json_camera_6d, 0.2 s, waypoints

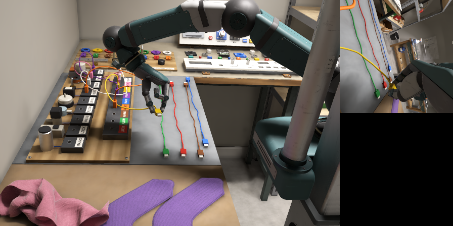R -37 -15 1006, 7 100 2, 96 -7 28, 6, tips 14 31 125, 15 60 126, 7 45 64. Base. Camera 608, 6 -87 -49
{"arm": {"position": [-0.037, -0.015, 1.006], "rotation": [-0.281, 0.003, 0.960, 0.957, -0.068, 0.281], "gripper": 0.006, "thumb": [0.014, 0.031, 0.125], "index": [0.015, 0.060, 0.126], "middle": [0.007, 0.045, 0.064]}, "base": [0.000, 0.000, 0.000]}

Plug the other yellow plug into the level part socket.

{"arm": {"position": [-0.026, -0.039, 1.042], "rotation": [-0.295, -0.032, 0.955, 0.954, 0.054, 0.296], "gripper": 0.000, "thumb": [0.015, 0.041, 0.122], "index": [0.017, 0.049, 0.123], "middle": [0.007, 0.045, 0.064]}, "base": [0.000, 0.000, 0.000]}
